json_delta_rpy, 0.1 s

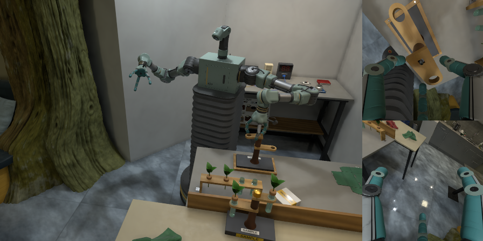R 287 -505 354, 83 33 -45, 34 -94 -6, 142, tips 0 -82 147, 71 41 147, -71 41 147. L 346 345 219, 9 -5 -99, 95 31 7, 77, tips 0 46 146, 40 -23 147, -40 -23 146. Base. Camera 1703 518 1058, -78 -38 -50, -45 90 2

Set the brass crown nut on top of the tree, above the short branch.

{"left": {"position": {"x": -0.1, "y": 0.1, "z": 10.7}}}
